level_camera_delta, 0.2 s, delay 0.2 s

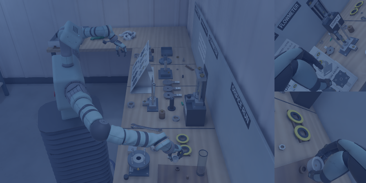R 153 1047 913, 1 100 -1, 89 0 45, 28, tips 13 18 104, 20 59 105, 5 59 105. L -146 830 1690, 0 100 0, -98 0 22, 17, tips 12 -19 104, 12 -59 105, 6 -37 62. Base. Camera 1148, -2 56 83, 100 4 0

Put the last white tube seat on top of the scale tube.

R486470596501500500485t501511498i500495499m500494498 L500500500500500500499t500500500i500500500m500500500 B500500500
